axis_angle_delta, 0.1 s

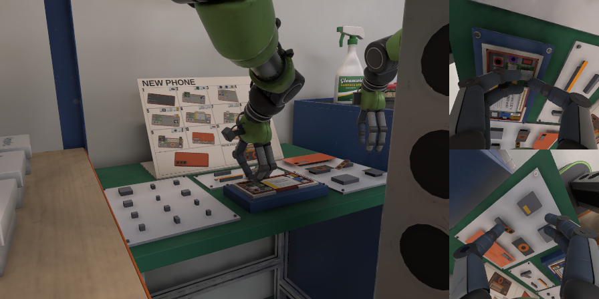R 297 -292 86, 0 0 -100, -86 50 0, 66, tips 0 -42 145, 12 41 147, -12 41 147. L 319 53 35, 4 0 -100, 99 12 4, 7, tips 0 14 130, 12 -12 130, -12 -7 129. Base. Camera -282 428 271, 87 -44 -23, -46 -89 -2

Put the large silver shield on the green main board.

right position: 0.0 0.0 0.0; thumb: 0.0 0.0 0.0; index: 0.0 0.0 0.0; middle: 0.0 0.0 0.0
left position: -0.1 0.0 -0.2; gripper: 0.0; thumb: 0.0 -0.3 -0.1; index: 0.0 0.4 -0.2; middle: 0.0 0.0 0.0
